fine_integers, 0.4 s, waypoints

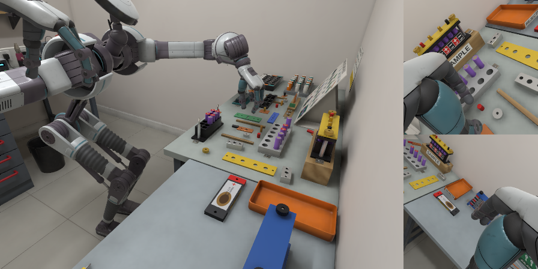R 340 -542 1161, 1 0 -100, 100 1 1, 119, tips 21 -14 152, 30 130 154, 6 130 155. L 756 -40 925, 0 0 -100, -80 60 0, 17, tips 21 -32 153, 23 -85 155, 9 -54 93. Base. Camera 733 -971 1296, -16 86 -49, 98 20 2
34031,-54250,116124,22077,22288,100,11900,2128,-1360,15190,2995,12959,15360,574,13026,15451,75575,-4005,92530,-14108,28010,6,1676,2112,-3221,15303,2304,-8455,15500,876,-5419,9274,0,0,0

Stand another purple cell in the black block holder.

34054,-54207,116081,22082,22295,90,11900,2125,-1353,15192,2996,12954,15362,572,13023,15453,91655,119,91209,-9247,29960,-2,1719,2125,-3200,15306,2300,-8446,15496,873,-5433,9236,7,17,1
